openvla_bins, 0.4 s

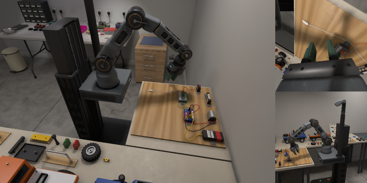R 211 -88 1050, -34 73 59, 86 -1 51, 34. Base. Camera 707, -1 -78 -63

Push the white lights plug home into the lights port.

100 126 130 167 87 128 92 128 128 128
